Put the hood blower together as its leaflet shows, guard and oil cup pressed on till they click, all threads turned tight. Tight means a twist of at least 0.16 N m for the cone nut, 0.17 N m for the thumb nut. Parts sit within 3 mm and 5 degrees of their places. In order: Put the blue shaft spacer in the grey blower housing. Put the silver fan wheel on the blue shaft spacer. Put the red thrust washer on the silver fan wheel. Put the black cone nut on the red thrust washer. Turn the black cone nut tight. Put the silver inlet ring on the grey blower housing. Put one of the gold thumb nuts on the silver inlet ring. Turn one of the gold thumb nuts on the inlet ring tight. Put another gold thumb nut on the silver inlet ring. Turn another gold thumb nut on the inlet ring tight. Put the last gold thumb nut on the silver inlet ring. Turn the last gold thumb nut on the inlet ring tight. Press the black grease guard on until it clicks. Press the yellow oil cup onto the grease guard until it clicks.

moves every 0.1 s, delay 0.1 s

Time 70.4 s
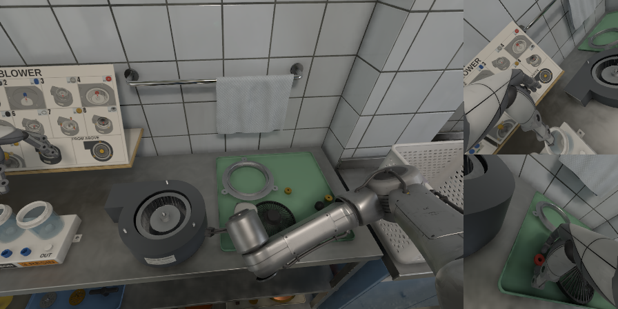C544 R506666336500600500514500599019t516526622i517575623m506547580r489543571e589599321 L379598339500600500474500403104t509510633i525388635m506387635r489387631e346529232

Rt501505500i501495500
Rt501505500i500495500
Rt501505500i500495500
Rt500501500i499500500
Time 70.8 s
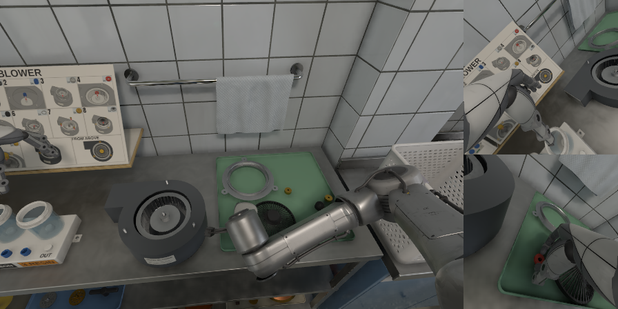C544 R506666336500600500514500599010t517532622i518571623m506547580r489543571e589599321 L379598339500600500474500404104t509510633i525388635m506387635r489387631e346529232

Rt500503499i500497499m500500499r500500499
R501500499t500505498i501495498m500500496r500500497
Rt500505498
Rt500505499m500500496r500500497
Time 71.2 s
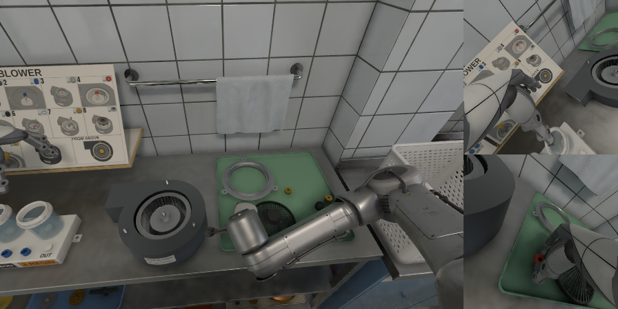C544 R506666336500600500514500599009t517533622i518570623m506547579r489544570e589599321 L379598339500600500474500404104t509510633i525388635m506387635r489387631e346529232

Rt500505499m500500497r500500497
Rt500505499m500500497r500500497
R501499499t500504499m500500497r500501497
R501496499
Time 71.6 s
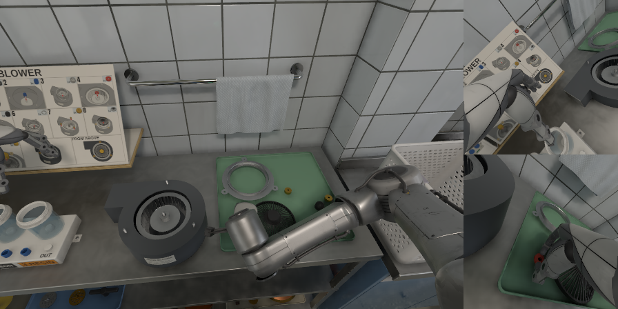C544 R506665336500600499514501599008t517534622i518569623m507547574r489544566e589599321 L379598339500600500474500404104t509510633i525388635m506387635r489387631e346529232

R501493499t500504499m500501497r500501497
R501489500500496500500
R500485500500492500500
R495480499500488500500e504479509
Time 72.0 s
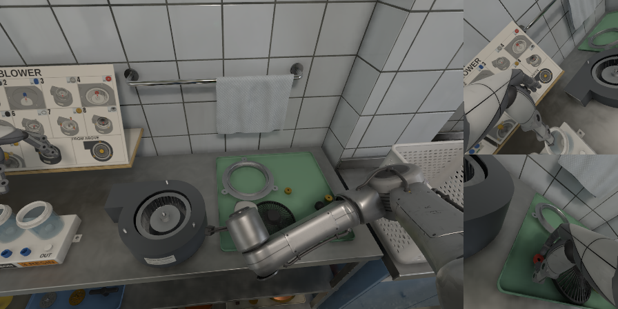C544 R506663336500600499511501599008t517534622i518569623m507548571r489545563e590597321 L379598339500600500474500404104t509510633i525388635m506387635r489387631e346529232

R489474499500485500500e500475512
R479469500500485500500e492476514
R470466501500485500500e483477516
R465466501500484500500e479475517
